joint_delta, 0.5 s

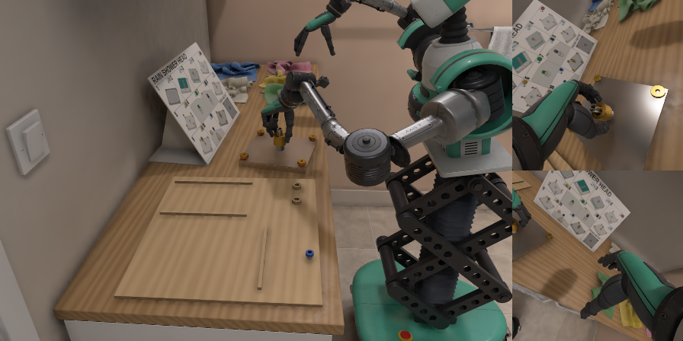R joints 75 99 -35 131 -88 80 -143, 400 -328 239, 0 0 -100, 100 0 0, 96, tips 15 -12 123, 21 106 124, 4 106 125, -13 107 122, -28 104 102. L joints 78 32 -69 106 62 -69 21, 503 -23 68, 0 0 -100, -66 75 0, 46, tips 16 -17 125, 23 -77 126, 6 -78 126, -10 -41 62, -22 -40 55. Torso joints 212. Base. Camera 446 1185 625, 10 -87 -49, -100 -10 -3

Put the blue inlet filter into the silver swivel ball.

L528492523499529466500499t500500500i500500500m501501500r500500504l500500503
